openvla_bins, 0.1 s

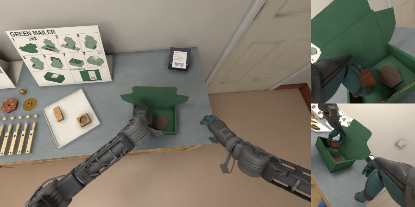R 228 120 673, -8 16 98, -41 -90 11, 60, tips 15 10 124, 21 84 126, 4 84 125, -12 85 122. L -46 72 746, 0 36 93, -2 93 -36, 45, tips 15 -15 124, 21 -75 126, 4 -75 125, -12 -74 122. Base. Head 0 69. Camera 1616, 0 -36 -93

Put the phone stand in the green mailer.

128 128 128 128 128 128 158 128 128 128 128 128 128 128 128 128 128 128 128 128 132 138 128 128 128 81 128 128 128 128 128 128 128 128 128 128 128 128 128 128 128 128 128
